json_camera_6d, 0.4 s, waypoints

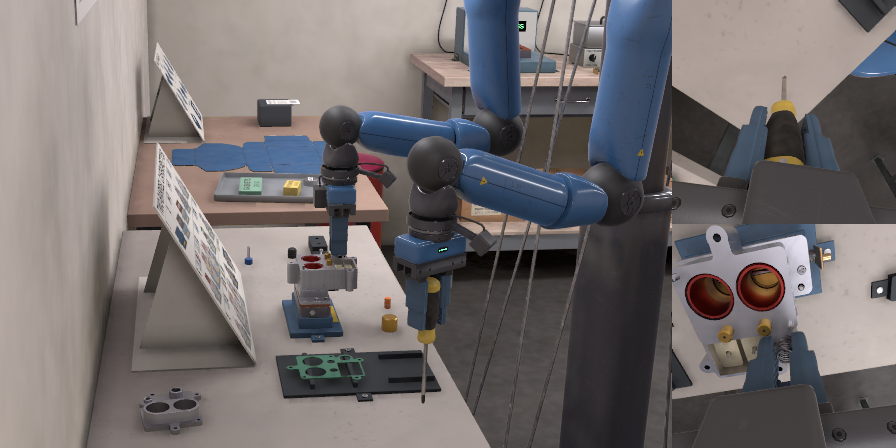R 4 41 1937, -2 95 30, -13 -30 95, 14. L 129 132 1503, -2 96 29, 79 -16 59, 29. Base. Camera 746, 2 -95 -30
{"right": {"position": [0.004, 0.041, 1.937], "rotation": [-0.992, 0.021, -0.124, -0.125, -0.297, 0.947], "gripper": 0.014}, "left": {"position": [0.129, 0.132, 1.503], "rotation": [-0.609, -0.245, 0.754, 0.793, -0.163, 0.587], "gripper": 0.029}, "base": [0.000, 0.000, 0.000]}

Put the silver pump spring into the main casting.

{"right": {"position": [0.004, 0.047, 1.939], "rotation": [-0.992, 0.021, -0.125, -0.126, -0.297, 0.947], "gripper": 0.011}, "left": {"position": [0.129, 0.131, 1.503], "rotation": [-0.609, -0.245, 0.754, 0.793, -0.163, 0.587], "gripper": 0.000}, "base": [0.000, 0.000, 0.000]}
